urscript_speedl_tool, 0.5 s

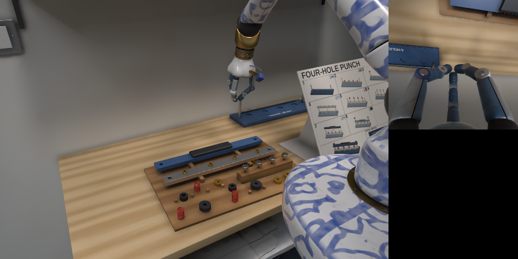R 137 341 933, -9 98 17, -100 -9 -2, 6, tips 0 -12 145, 10 6 145, -9 5 145. Base. Camera 488, -2 44 90, 100 4 0

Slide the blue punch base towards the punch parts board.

speedl(in_tool([-0.192, -0.002, 0.035, 0.01, -0.01, -0.74]), a=5)
rq_move(234)
set_thumb([0.000, 0.000, 0.000])
set_index([0.000, 0.000, 0.000])
set_middle([0.000, 0.000, 0.000])
set_base([0.000, 0.000, 0.000])
